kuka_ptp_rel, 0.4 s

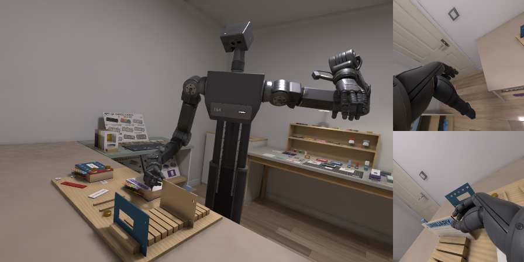R joints -22 13 6 99 109 -31 -17, 422 -186 111, 41 90 -17, 91 -42 0, 7, tips 12 30 104, 20 50 105, 5 50 105, -9 34 56, -18 33 50. L joints -45 82 68 133 80 -81 36, 395 361 419, 0 0 -100, -100 0 0, 81, tips 13 10 103, 18 -89 104, 3 -90 105, -11 -90 102, -24 -88 86. Torso joints 845. Base. Camera 1102 124 400, -96 -27 -12, -28 95 10

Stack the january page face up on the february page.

R: PTP_REL {A1 0.34, A2 0.69, A3 -1.35, A4 -0.35, A5 1.17, A6 1.30, A7 -0.84}
R: GRIP(0.0)
R: SET_thumb({thumb_x 0.6, thumb_y 8.3, thumb_z -1.3})
R: SET_index({index_x -0.3, index_y -7.5, index_z -0.7})
R: SET_middle({middle_x 0.0, middle_y -4.1, middle_z -1.1})
L: PTP_REL {A1 -0.05, A2 -0.11, A3 -0.05, A4 0.01, A5 -0.07, A6 0.07, A7 -0.07}
